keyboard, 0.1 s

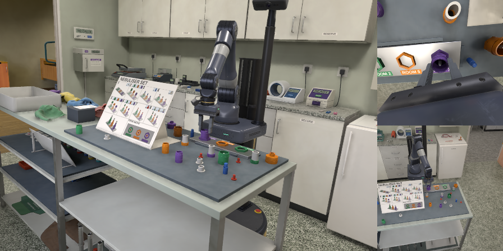R 99 348 1304, 0 100 0, -87 0 49, 39. Base. Camera 421, 1 25 97, 100 -6 0

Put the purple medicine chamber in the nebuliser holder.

> z15
